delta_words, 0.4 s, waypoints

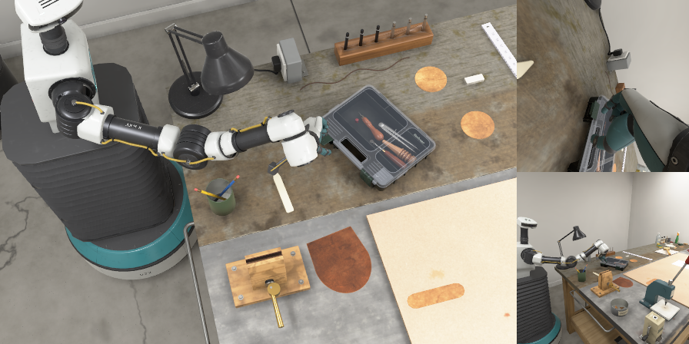R 73 1517 884, 56 82 13, -30 6 95, 29, tips 15 16 124, 15 77 125, 6 43 74, -10 40 66, -21 39 60. Camera 2506, -6 88 47, 100 7 0

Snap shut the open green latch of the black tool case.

R right 5 down 33 away 9 tipaway 0 close 1i500500500m500500501r500500500l500500500
